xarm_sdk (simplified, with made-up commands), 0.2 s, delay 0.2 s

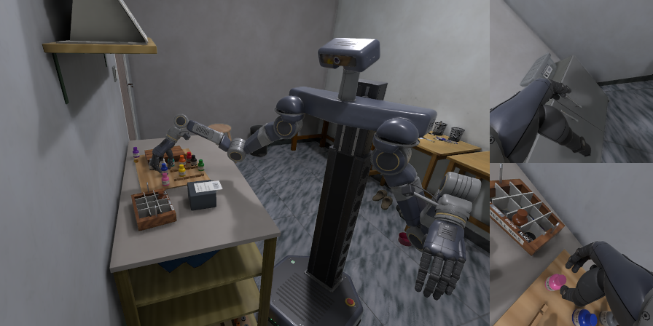R 465 -621 97, 0 0 -100, 100 -9 0, 32, tips 15 23 124, 23 70 126, 6 71 125, -10 40 66, -22 39 60. L 341 419 172, 20 4 -98, -96 -17 -20, 96, tips 15 12 123, 21 -106 124, 4 -106 125, -13 -107 122, -28 -104 102. Base. Camera 975 439 680, -63 -64 -44, -72 69 3
right.set_servo_cartesian([464.9, -620.9, 97.3, 179.9, 0.2, 85.0])
right.set_gripper_position(287)
right.move_thumb(14.7, 23.0, 124.2)
right.move_index(23.5, 70.1, 125.6)
right.move_middle(6.2, 70.7, 125.1)
right.move_ring(-9.8, 40.2, 65.8)
right.move_little(-21.6, 39.0, 59.7)
left.set_servo_cartesian([340.9, 418.6, 172.1, -168.3, 0.1, -80.1])
left.set_gripper_position(850)
left.move_thumb(15.0, 12.0, 123.1)
left.move_index(21.1, -105.7, 124.2)
left.move_middle(4.0, -106.2, 125.3)
left.move_ring(-12.5, -106.9, 121.5)
left.move_little(-28.1, -104.4, 102.2)
base.move(0.0, 0.0, 0.0)

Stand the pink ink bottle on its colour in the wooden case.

right.set_servo_cartesian([464.8, -619.3, 72.8, 180.0, 0.2, 85.0])
right.set_gripper_position(222)
right.move_thumb(15.2, 27.5, 123.7)
right.move_index(23.5, 64.9, 125.5)
right.move_middle(6.2, 67.0, 125.0)
right.move_ring(-9.8, 40.3, 65.9)
right.move_little(-21.3, 39.0, 58.9)
left.set_servo_cartesian([340.8, 418.7, 172.1, -168.3, 0.0, -80.1])
base.move(0.0, -0.2, 0.0)
